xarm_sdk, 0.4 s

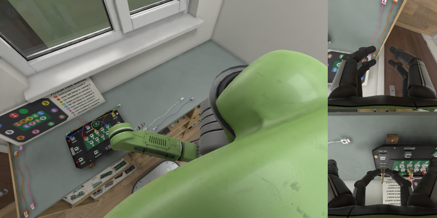R 388 -11 79, 45 -1 -89, 0 100 -1, 126, tips 18 -102 129, 18 103 128, -18 13 146, -18 -11 146. L 426 495 147, 48 13 -87, -27 96 0, 30, tips 18 23 147, 18 -23 146, -18 -23 147, -18 23 147. Base. Camera 84 -38 730, 39 -29 -87, -60 -80 0
right.set_servo_cartesian([387.6, -11.0, 79.1, -179.5, 26.9, -179.7])
right.set_gripper_position(850)
right.move_thumb(18.3, -102.3, 128.7)
right.move_index(18.4, 103.5, 128.0)
right.move_middle(-18.4, 12.7, 146.0)
right.move_ring(-18.4, -11.1, 145.5)
left.set_servo_cartesian([426.2, 495.4, 146.7, -179.7, 29.9, -164.1])
left.set_gripper_position(200)
left.move_thumb(18.4, 22.8, 146.8)
left.move_index(18.4, -22.8, 146.5)
left.move_middle(-18.4, -23.0, 146.8)
left.move_ring(-18.4, 22.9, 146.6)
base.move(0.0, 0.0, 0.0)

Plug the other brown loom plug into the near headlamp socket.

right.set_servo_cartesian([386.6, -11.8, 56.2, -179.5, 27.0, -179.7])
right.move_thumb(18.3, -101.9, 129.2)
right.move_middle(-19.4, 4.7, 143.0)
right.move_ring(-18.4, -4.0, 142.5)
left.set_servo_cartesian([426.1, 495.5, 146.7, -179.7, 29.9, -164.1])
left.move_thumb(18.4, 22.9, 146.8)
left.move_index(18.4, -22.6, 146.5)
left.move_middle(-18.4, -23.1, 146.8)
left.move_ring(-18.4, 23.0, 146.5)
base.move(0.0, -0.1, 0.0)
